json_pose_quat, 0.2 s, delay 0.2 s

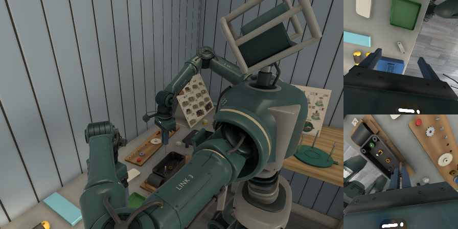R 391 -7 990, 0 0 -100, 91 -42 0, 7. L 327 366 1028, 0 0 -100, -100 -1 0, 99. Base. Camera -48 632 1494, 48 -76 -43, -84 -54 1
{"right": {"position": [0.391, -0.007, 0.990], "rotation": [0.000, 0.841, 0.541, 0.001], "gripper": 0.007}, "left": {"position": [0.327, 0.366, 1.028], "rotation": [0.003, 0.709, -0.705, 0.000], "gripper": 0.099}, "base": [0.000, 0.000, 0.000]}

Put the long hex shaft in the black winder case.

{"right": {"position": [0.344, 0.019, 0.957], "rotation": [-0.004, 0.864, 0.504, -0.001], "gripper": 0.000}}
